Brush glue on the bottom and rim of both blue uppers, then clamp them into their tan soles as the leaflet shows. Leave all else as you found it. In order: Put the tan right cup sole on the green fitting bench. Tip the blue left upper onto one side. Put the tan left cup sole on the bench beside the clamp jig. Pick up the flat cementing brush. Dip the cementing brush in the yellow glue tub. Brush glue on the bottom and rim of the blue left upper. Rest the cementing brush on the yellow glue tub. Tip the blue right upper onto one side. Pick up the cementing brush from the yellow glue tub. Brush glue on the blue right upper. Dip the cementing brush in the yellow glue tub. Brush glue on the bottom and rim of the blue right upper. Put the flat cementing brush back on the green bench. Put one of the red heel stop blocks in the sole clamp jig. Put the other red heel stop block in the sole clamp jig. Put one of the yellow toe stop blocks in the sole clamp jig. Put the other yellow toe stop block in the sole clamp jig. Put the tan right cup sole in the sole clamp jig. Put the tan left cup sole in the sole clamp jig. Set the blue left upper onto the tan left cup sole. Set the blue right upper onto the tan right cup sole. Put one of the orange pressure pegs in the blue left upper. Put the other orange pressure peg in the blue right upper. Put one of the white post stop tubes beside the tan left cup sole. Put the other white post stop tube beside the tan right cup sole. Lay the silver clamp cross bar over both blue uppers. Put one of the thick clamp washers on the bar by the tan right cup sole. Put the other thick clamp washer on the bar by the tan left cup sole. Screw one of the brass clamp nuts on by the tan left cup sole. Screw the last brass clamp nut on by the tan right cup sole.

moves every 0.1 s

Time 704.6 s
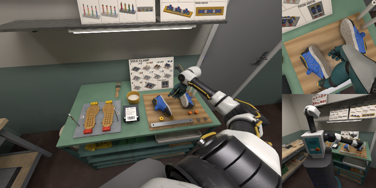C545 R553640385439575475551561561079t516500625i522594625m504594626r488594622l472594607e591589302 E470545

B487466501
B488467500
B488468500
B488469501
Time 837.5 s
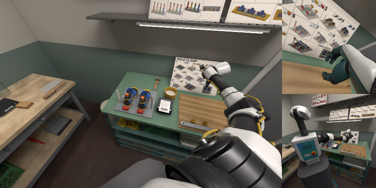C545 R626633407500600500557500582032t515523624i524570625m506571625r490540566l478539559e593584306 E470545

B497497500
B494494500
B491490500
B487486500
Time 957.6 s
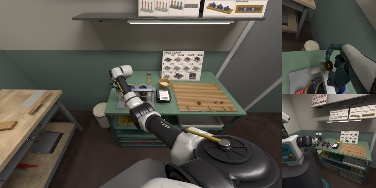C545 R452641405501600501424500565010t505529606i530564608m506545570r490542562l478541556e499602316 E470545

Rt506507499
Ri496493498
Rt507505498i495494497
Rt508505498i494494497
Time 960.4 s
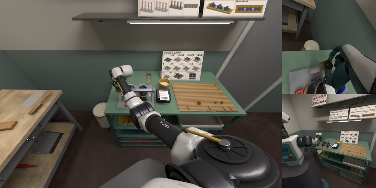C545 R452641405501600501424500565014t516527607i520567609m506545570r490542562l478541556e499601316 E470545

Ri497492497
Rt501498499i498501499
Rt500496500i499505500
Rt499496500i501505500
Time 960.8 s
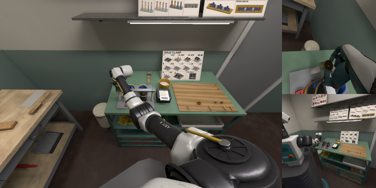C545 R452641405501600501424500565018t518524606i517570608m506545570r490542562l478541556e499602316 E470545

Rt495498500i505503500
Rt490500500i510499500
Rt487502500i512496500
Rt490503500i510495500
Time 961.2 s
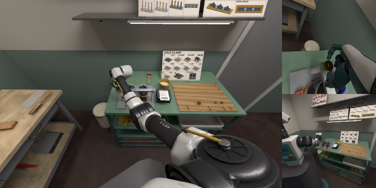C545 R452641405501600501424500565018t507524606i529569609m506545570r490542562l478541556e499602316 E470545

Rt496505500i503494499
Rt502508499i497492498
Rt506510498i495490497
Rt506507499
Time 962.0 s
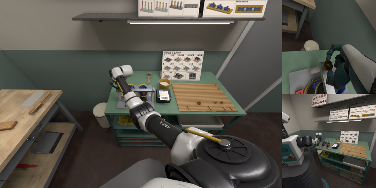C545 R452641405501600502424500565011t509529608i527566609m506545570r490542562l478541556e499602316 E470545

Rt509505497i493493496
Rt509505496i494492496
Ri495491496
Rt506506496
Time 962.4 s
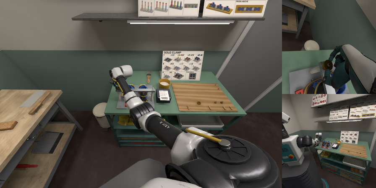C545 R452641405501600501424500565014t518527607i519567609m506545570r490542562l478541556e499601316 E470545

Rt502498499i498500499
Rt501496500i500504500
Rt500496500i500505500
Rt497497500i503503500
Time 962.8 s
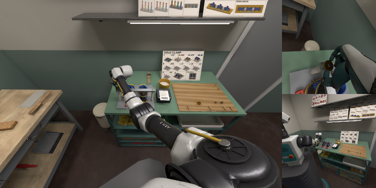C545 R452641405501600501424500565019t519523606i518571608m506545570r490542562l478541556e499602316 E470545

Rt491500500i508500500
Rt487502500i512497500
Rt487503500i511496500
Rt494504500i506495499
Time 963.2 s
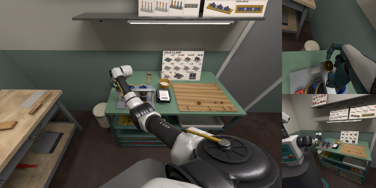C545 R452641405501600501424500565016t505525606i531568608m506545570r490542562l478541556e499602316 E470545

Rt500507499i499493498
Rt505510499i496490498
Rt507508499i495492498
hold
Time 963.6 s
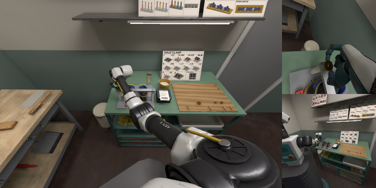C545 R452641405501600502424500565010t506530607i530564609m506545570r490542562l478541556e499602316 E470545

Rt507505498i495494497
Rt507505497i494494496
Rt508505497i494494496
Rt508505497i494493496
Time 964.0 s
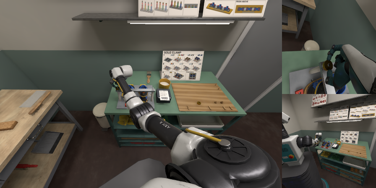C545 R452641405501600501424500565012t511529607i525567609m506545570r490542562l478541556e499602316 E470545

Rt508505497i494492496
Rt507505496
Rt506506497i496491497
Rt502498499i497499499
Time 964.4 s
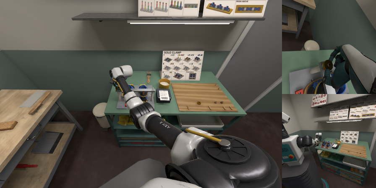C545 R452641405501600501424500565014t518527607i518567609m506545570r490542562l478541556e499602316 E470545

Rt501497500i498502500
Rt501496500i500505500
Rt499497500i502504500
Rt494499500i506502500
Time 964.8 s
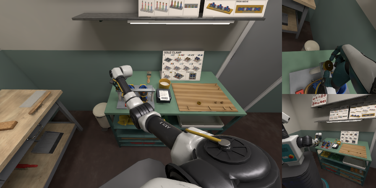C545 R452641405501600501424500565020t518523607i518571608m506545570r490542562l478541556e499602316 E470545

Rt489501500i511499500
Rt487503500i512496500
Rt491503500i508495500
Rt498506500i502493499
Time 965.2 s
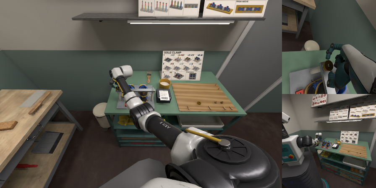C545 R452641405501600501424500565015t504526607i531567609m506545570r490542562l478541556e499602316 E470545

Rt504509499i497491498
Rt506510498i495490497
Rt506506498i496493497
Ri495493497
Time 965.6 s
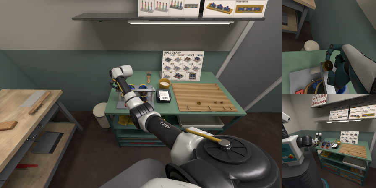C545 R452641405501600502424500565010t506529607i530564609m506545570r490542562l478541556e499602316 E470545

Rt507505498i494494497
Rt508505498i494494497
Rt508505497i493493496
Rt509505497i494493496
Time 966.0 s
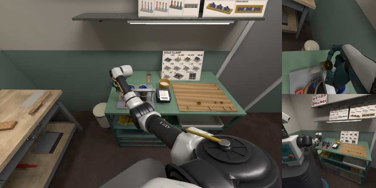C545 R452641405501600501424500565013t512528608i524567610m506545570r490542562l478541556e499602316 E470545

Rt508506496i494492496
Rt507506496
Ri497492496
Rt501498499i498501499
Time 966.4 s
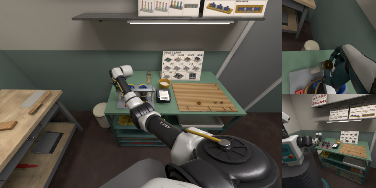C545 R452641405501600501424500565014t519527607i517567608m506545570r490542562l478541556e499602316 E470545

Rt500496500i499504500
R499498498i501505500
Rt496498500i504503500
Rt491500500i509500500
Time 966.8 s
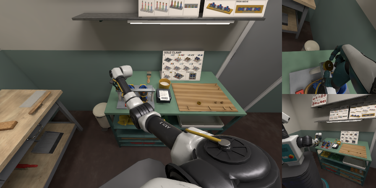C545 R452641405501600501424500565020t516523607i520571608m506545570r490542562l478541556e499602316 E470545

Rt487502500i512497500
Rt488503500i511496500
Rt495504499i505494499
Rt501507499i498492498
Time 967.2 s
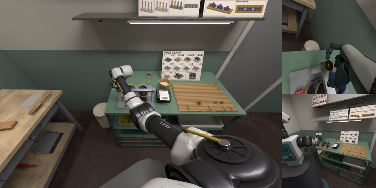C545 R452641405501600501424500565014t504527606i531566608m506545570r490542562l478541556e499602316 E470545

Rt505510498i495490497
Rt506508499i495492498
Rt507506499
Ri495494497
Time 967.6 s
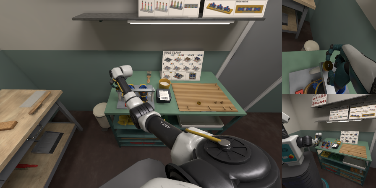C545 R452641405501600502424499565010t507529607i529564609m506545570r490542562l478541556e499602316 E470545

Rt508505498i495494497
Rt508505497i494494496
Rt509505497i494493496
Rt508505497i494492496
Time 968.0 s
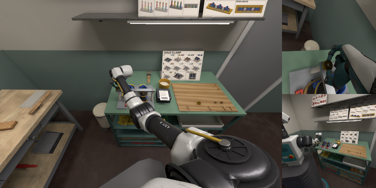C545 R452641405501600501424500565013t513528608i523567609m506545570r490542562l478541556e499602316 E470545

Rt507506496i494492496
Rt506506496
Rt502498499i497500499
Rt501497500i500503500
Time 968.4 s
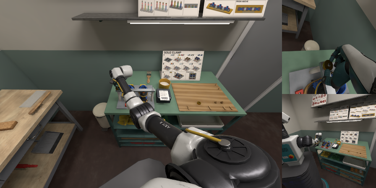C545 R452641405501600501424500565015t518526606i517568608m506545570r490542562l478541556e499602316 E470545

Rt500496500i500505500
Rt498497500i502504500
Rt493499500i507501500
Rt488501500i511498500
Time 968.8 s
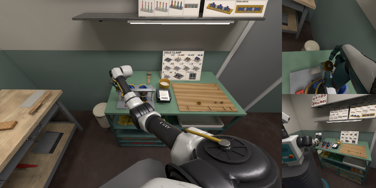C545 R452641405501600501424500565020t514523606i522572608m506545570r490542562l478541556e499602316 E470545

Rt487503500i512496500
Rt492504500i507495500
Rt499506500i501493499
Rt504509499i496490498
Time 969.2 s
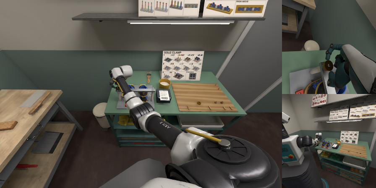C545 R452641405501600501424500565011t505528607i530565608m506545570r490542562l478541556e499602316 E470545

Rt506510498i495490497
Rt506506499i496493498
Rt507506498i495494497
Rt508505498
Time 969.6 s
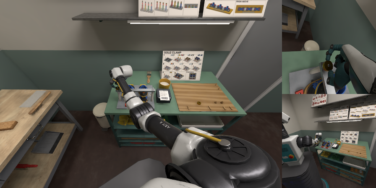C545 R452641405501600501424500565010t507529607i529565609m506545570r490542562l478541556e499602316 E470545

Rt508505497i494494496
Rt509505497i494493496
Rt508505497i493493496
Rt508505496i494492496
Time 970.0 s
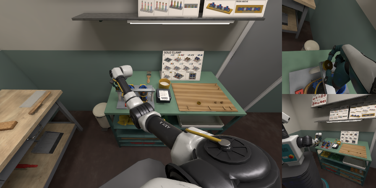C545 R452641405501600501424500565013t515528608i522567609m506545570r490542562l478541556e499602316 E470545

Rt507506496i496492496
hold
Rt501497500i499502500
Rt500496500i499505500
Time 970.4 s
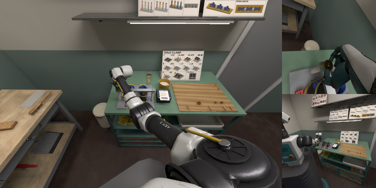C545 R452641405501600501424500565016t519526607i518568609m506545570r490542562l478541556e499602316 E470545

Rt499496500i500505500
Rt495498500i505503500
Rt490500500i510499500
Rt487502500i513496500
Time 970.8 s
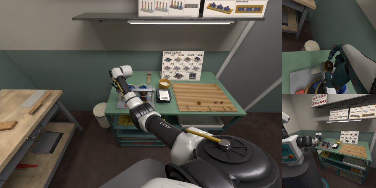C545 R452641405501600501424500565020t511523607i525571609m506545570r490542562l478541556e499602316 E470545

Rt489503500i509495500
Rt496505500i503494499
Rt502509499i497492498
Rt506511498i495490497
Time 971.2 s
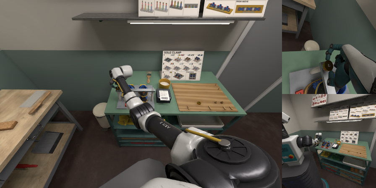C545 R452641405501600501424500565010t505530606i530564608m506545570r490542562l478541556e499602316 E470545

Rt506507499
Rt507506498i496493497
Rt507505498i495494497
Rt508505497i494494496
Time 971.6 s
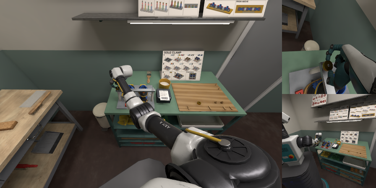C545 R452641405501600501424500565010t508529607i529565609m506545570r490542562l478541556e499602316 E470545

Rt508505497i493494496
Rt508505497i493493496
Rt508505496i494492496
Rt507505496i496492496
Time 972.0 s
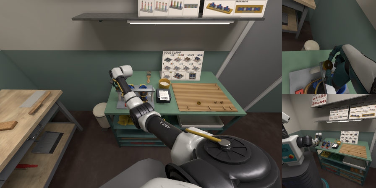C545 R452641405501600501424500565013t515528607i521568609m506545570r490542562l478541556e499602316 E470545

Rt506506497i498492497
Rt501498499i498500499
Rt500496500i499503500
Rt500496500i500505500
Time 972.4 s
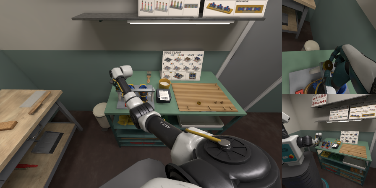C545 R452641405501600501424500565017t517524607i518569608m506545570r490542562l478541556e499602316 E470545

Rt497498500i503504500
Rt493500500i508501500
Rt488502500i511497500
Rt489502500i511496500
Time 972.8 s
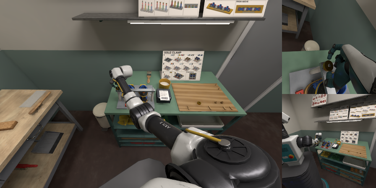C545 R452641405501600501424500565018t508524607i528570609m506545570r490542562l478541556e499602316 E470545

Rt493504500i505495500
Rt500507499i499493498
Rt505510498i495490497
Rt507508498i495491497
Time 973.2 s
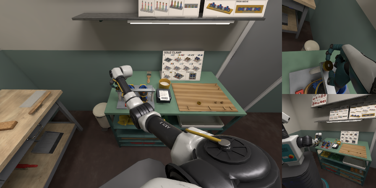C545 R452641405501600501424500565010t505530606i530564608m506545570r490542562l478541556e499602316 E470545

Rt506506499i496493498
hold
hold
Rt505506498i496493497
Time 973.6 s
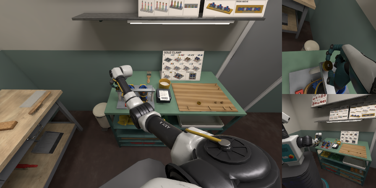C545 R452641405501600501424500565010t507530607i529565609m506545570r490542562l478541556e499602316 E470545

hold
Rt506505498
hold
hold
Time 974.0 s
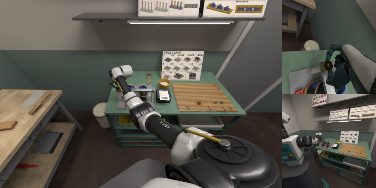C545 R452641405501600501424500565011t508529607i528565609m506545570r490542562l478541556e499601316 E470545

Rt504507497
Rt502503498i498495497
Rt499498499i500501499
Rt498496499i502504499
Rt500496500i500504500
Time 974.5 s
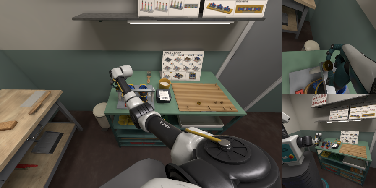C545 R452641405501600501424500565013t507527606i529567608m506545570r490542562l478541556e499602316 E470545

Rt505496500i496504500
Rt509497500i491503500
Rt510498500i490502500
Rt499500500i501500500
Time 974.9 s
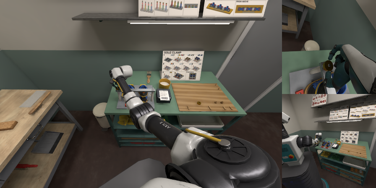C545 R452641405501600501424500565020t515523606i521571608m506545570r490542562l478541556e499602316 E470545

Rt500499500i498501500m500499503r500499502l500499501
Rt501498500i496501499m500499505r500498504l500500502
Rt503500500i494499499l500498504
Rt503505500i498495500
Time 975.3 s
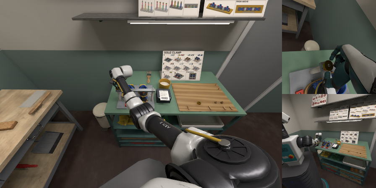C545 R452641405501600501424500565021t516522607i517572608m506543574r490540565l478540558e499602316 E470545

Ri500495500
Ri501495500
Rt500498500i501495500
Rt500499499i500498499m500500499l501500499
Rt500502499i500496498m500500497r500500498l501501498
